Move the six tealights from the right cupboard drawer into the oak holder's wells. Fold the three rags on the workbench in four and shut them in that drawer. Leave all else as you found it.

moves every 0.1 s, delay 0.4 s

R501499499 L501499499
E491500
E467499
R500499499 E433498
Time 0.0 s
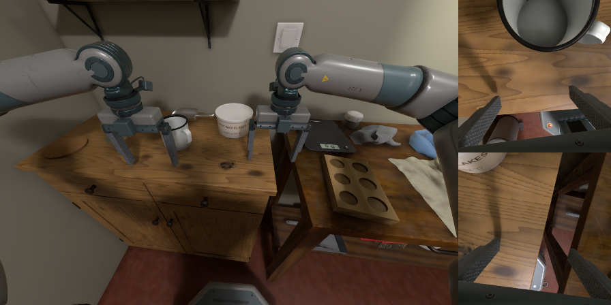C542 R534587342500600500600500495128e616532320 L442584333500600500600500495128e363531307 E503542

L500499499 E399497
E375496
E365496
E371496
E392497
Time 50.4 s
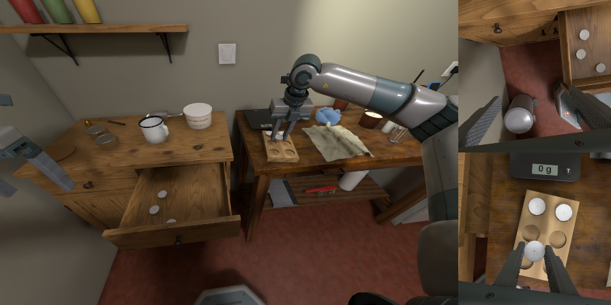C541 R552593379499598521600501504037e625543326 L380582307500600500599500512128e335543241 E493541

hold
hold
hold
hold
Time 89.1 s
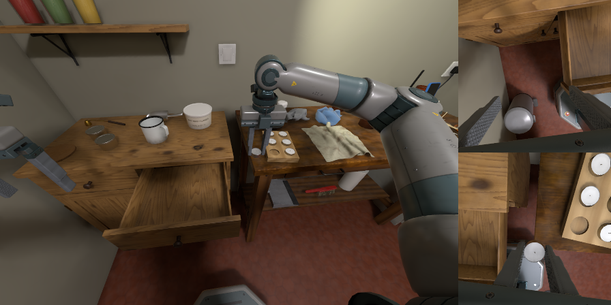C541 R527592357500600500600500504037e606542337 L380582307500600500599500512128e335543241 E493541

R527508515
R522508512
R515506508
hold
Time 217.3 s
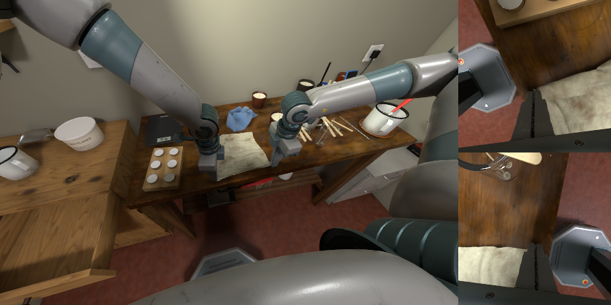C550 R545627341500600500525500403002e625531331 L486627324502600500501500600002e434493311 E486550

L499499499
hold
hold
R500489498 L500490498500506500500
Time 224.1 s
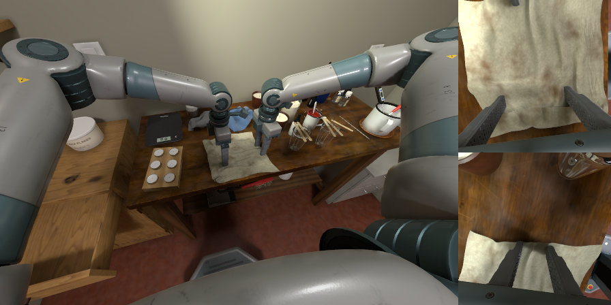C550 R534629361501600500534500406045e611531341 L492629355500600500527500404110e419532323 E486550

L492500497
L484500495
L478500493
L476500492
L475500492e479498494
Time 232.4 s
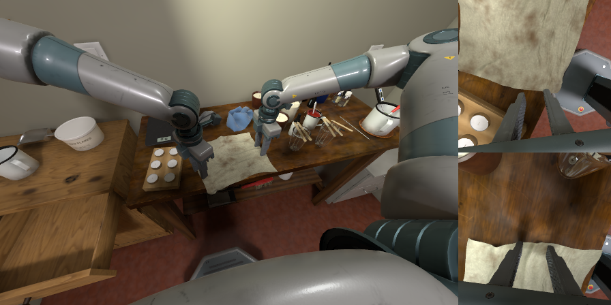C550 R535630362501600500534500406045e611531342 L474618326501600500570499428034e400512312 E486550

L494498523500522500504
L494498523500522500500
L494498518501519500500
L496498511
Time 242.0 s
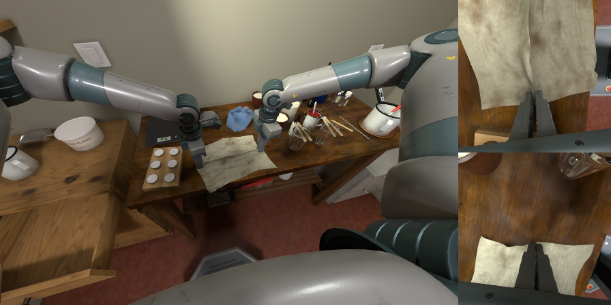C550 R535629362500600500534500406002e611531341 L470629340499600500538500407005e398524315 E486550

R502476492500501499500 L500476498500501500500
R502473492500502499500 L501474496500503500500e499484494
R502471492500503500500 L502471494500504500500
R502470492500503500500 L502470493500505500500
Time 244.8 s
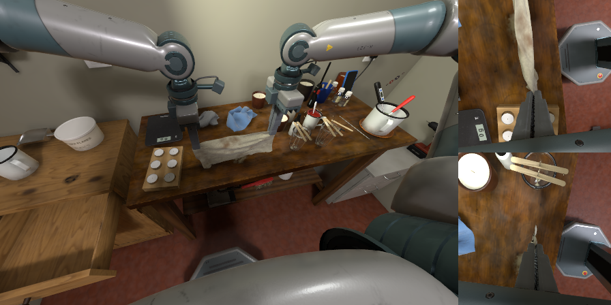C550 R538595353500600500525500403002e619515330 L473595336499600500525500403002e397504307 E486550

R499505501 L498506501
R498512504 L498513504
R497517508 L497518508
R496518511 L496519511
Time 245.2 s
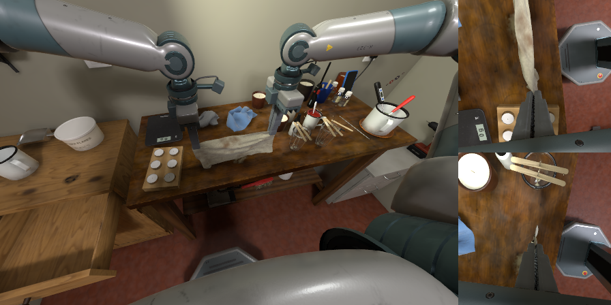C550 R538595353500600500525500403002e619515330 L473594336499600500525500403002e397504307 E486550

R495518515 L495518515
R495517518e489507511 L494517518
R494517522e486506512 L493517522
R493517525 L492517524
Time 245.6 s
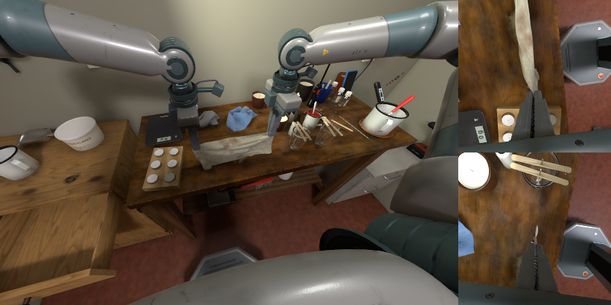C550 R538598354500600500525500403002e618516332 L472598338499600500525500403002e397507308 E486550

R493518526 L492519525e503517508
R493519526 L492520526e504517508
R493520526 L492521526
R493521525 L493521525
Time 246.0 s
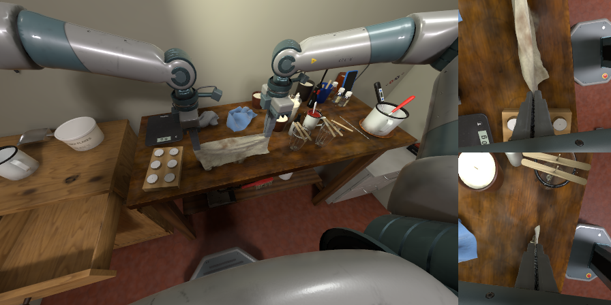C550 R537605360500600500525500403002e615519335 L471604343499600499525500403002e397512310 E486550

R492522525 L492522525
R492522525 L492522525
R492522525 L492522525
R493520524 L493521524
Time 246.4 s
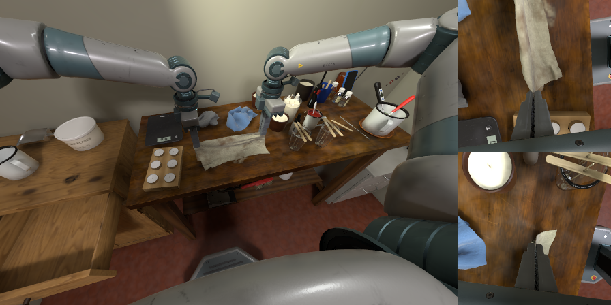C550 R535610368500600500525499403002e611522339 L469610351499600499525500403002e398517313 E486550

R494518521 L494519521e507517507
R495516518 L494517518
R495514515 L495514515
R495513512 L495513513
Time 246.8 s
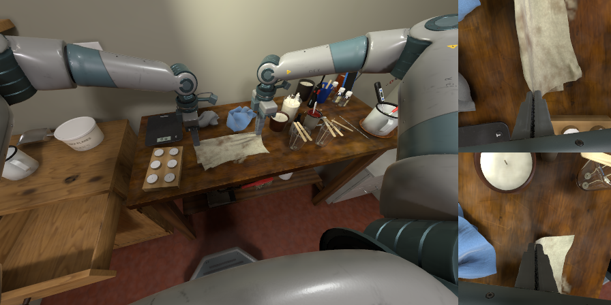C550 R532619378500600500525499403002e606527343 L466619361499600499525499403002e400524316 E486550

R497508509 L497509508
L498504504
hold
R499499498
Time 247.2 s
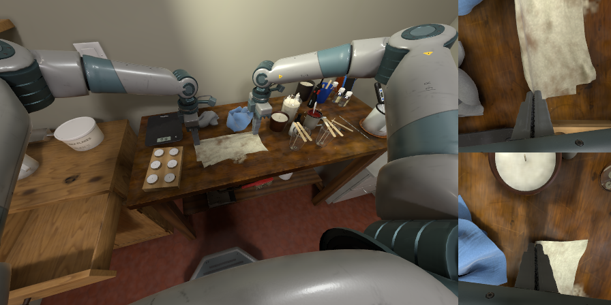C550 R530625385500600500525500403002e601531346 L464625368499600499525500403002e402530318 E486550

hold
hold
R499499499500500500524 L499499499500500500524
hold
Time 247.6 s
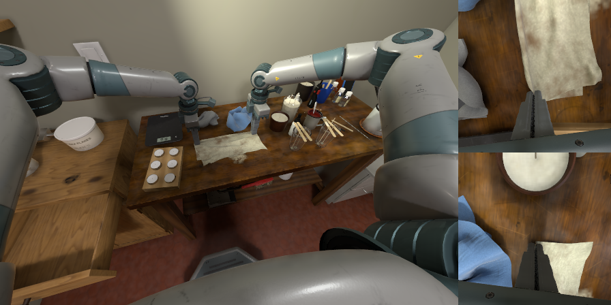C550 R530628388500600500525500403002e600532347 L464628371499600500525500403002e403532318 E486550

hold
hold
R500491499 L499492499
R500478499e497488499 L499478499
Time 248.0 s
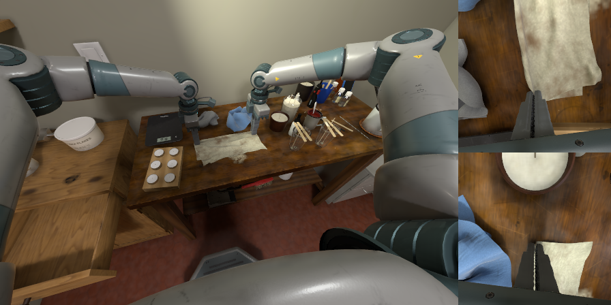C550 R530628388500600500525500403017e599533347 L464628371499600500525500403005e402532318 E486550

R500465500 L499466500
R500458500 L498458500e499480495
R500464499 L498464499e501482496
R499477499 L499477499
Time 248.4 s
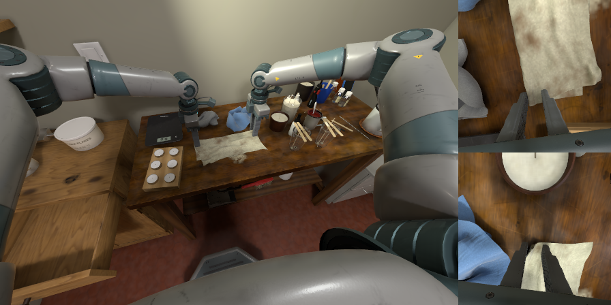C550 R530627388500600500525500403026e600532347 L463627371499600500525500403026e402532318 E486550

hold
hold
hold
R500499499
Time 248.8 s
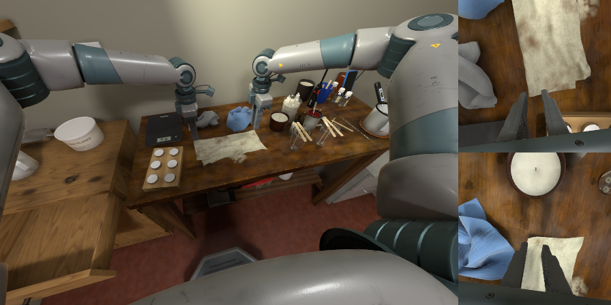C550 R530616388500600500525500403026e601526345 L463616371499600500525500403026e402525317 E486550

hold
hold
hold
R500499499 L498499498
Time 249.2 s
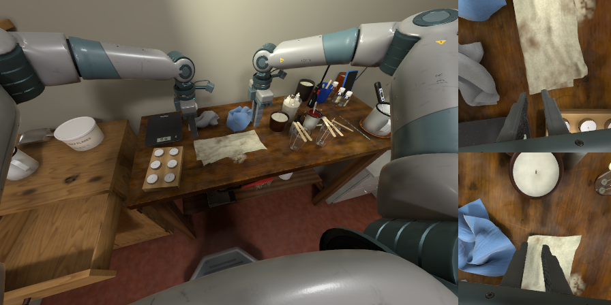C550 R530613388500600500525500403026e600525345 L463613371499600500525500403026e402523316 E486550

hold
hold
hold
hold
R504482507 L504497498500493500503
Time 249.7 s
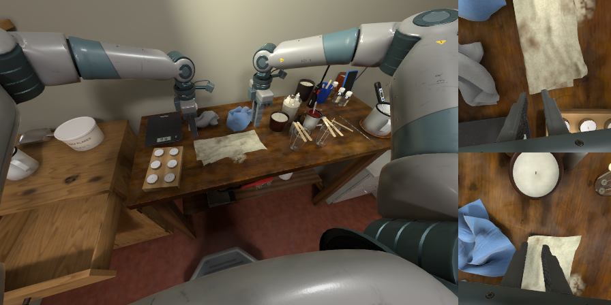C550 R530613388500600500525500403026e601525345 L463613371499600500525500403026e402523316 E486550

R509465516 L509494498500486500507
R512452524 L513492497500481500500
R513452526500500500507 L514491497500480500503
R513458529 L514492496500480499500
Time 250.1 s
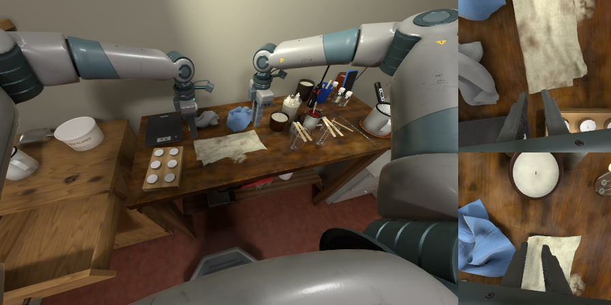C550 R530613388500600500525500403026e601525345 L463613371499600500525500403027e402523316 E486550

R512465531500500500506 L514492497501480499504e512492502
R511470532 L514493497501480500500
R510475531 L515494497500480500503
R508483521 L516497497500479500500
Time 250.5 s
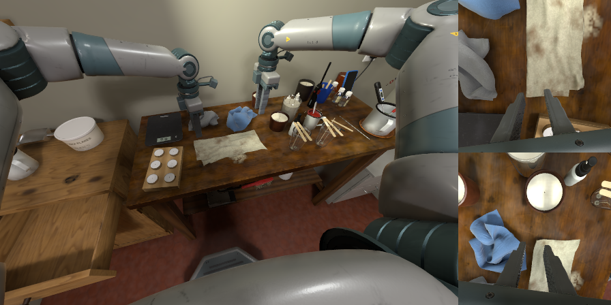C550 R534599396500600500525500403033e601521344 L467611370499600500544500410036e404522317 E486550

R504491511 L517500498500478500504
Re493497502 L518503499500477500500
L519504499500477500504
L520505498500477500500e522500506
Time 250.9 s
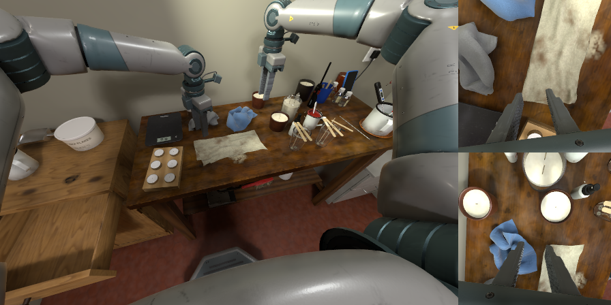C550 R538589407500600499525500403040e597519344 L472609370499600500564500423043e409519317 E486550

L520506498501477500504e521500505
L520506499501476500500e522500505
L520506499501476500503e521503505
L520506499500477499500e522503505
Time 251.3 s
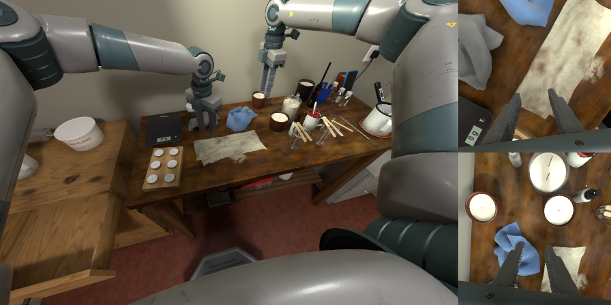C550 R539588409500600500525500403040e595517345 L479610370499600500582500443051e414518319 E486550

L519506499500477499504
L520506499500477500500
L520506499500477500504
L520506498500477500500
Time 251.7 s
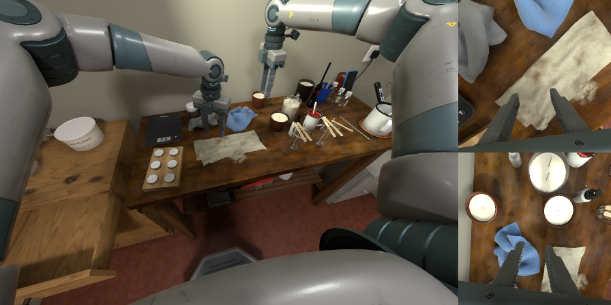C550 R539588409500600500525500403040e595517345 L486613370499600500595501468058e421517320 E486550

L519506499501477500504
L518507499501477500500
L516510499501478500500e521505503
L512515499500484499500e517509504
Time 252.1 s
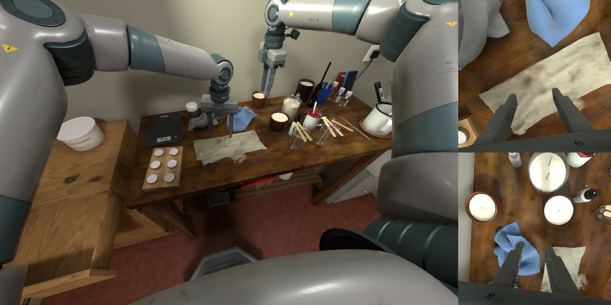C550 R539588409500600500525500403040e595517345 L493615370499600499600501495066e428517321 E486550

L507520499
L503524499
L500525499
L499522498
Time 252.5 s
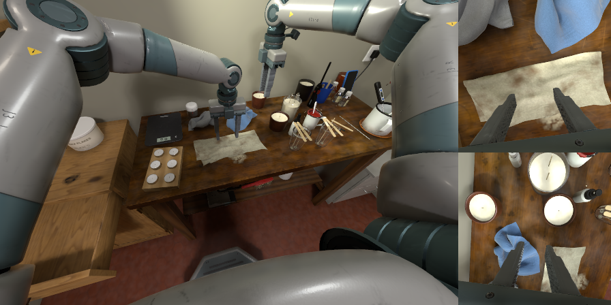C550 R539588409500600500525500403040e595517345 L499618370499600500598501521070e435518322 E486550

L500517498501500500500
L500510498
hold
hold
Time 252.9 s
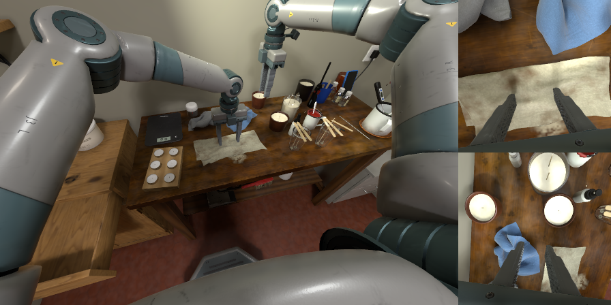C550 R539588409500600500525500403040e595517345 L500627370500600499597500526070e438522324 E486550

hold
hold
hold
R499499499
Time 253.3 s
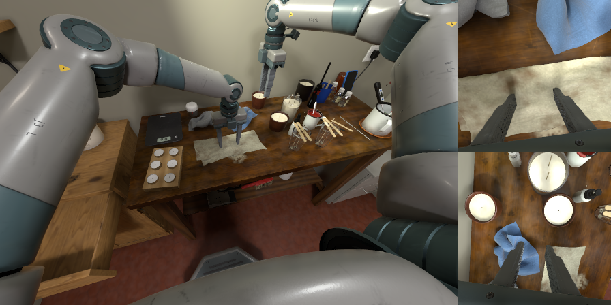C550 R539588409500600500525500403040e595517345 L500630370500600500597500526070e438525325 E486550

R498499499
hold
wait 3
L499503498500500500490
L499503498500500500490
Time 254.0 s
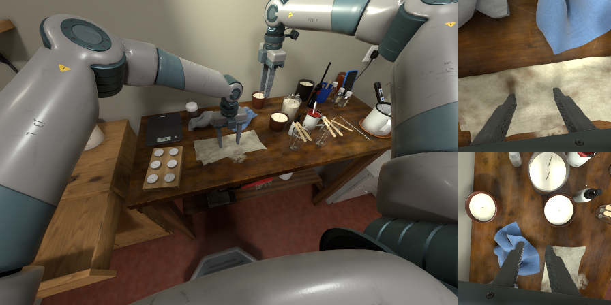C550 R538588409500600500525500403040e595517345 L500629370500600500597500526070e438525325 E486550

hold
L499502499
L499502499499500500492
hold
hold
